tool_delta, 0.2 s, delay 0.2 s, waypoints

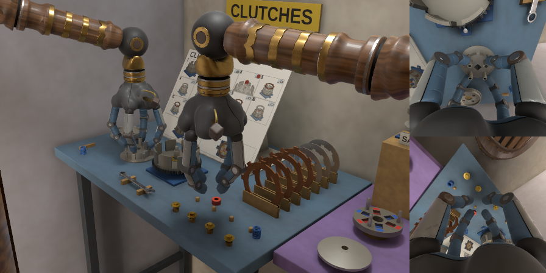R 19 374 715, 0 100 0, -72 0 69, 34, tips 0 -27 179, 27 0 179, 0 27 179, -27 0 179. L -188 442 1081, 0 100 0, -14 0 -99, 58, tips 0 38 177, 38 1 178, 0 -39 178, -39 1 178. Base. Camera 1307, 0 36 93, 100 -1 0

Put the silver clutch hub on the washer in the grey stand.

R500500499500500500501t500500500i500500500m500500500r500500500 L503502451500501501485t500487495i479499491m500521491r521499491 B500500500
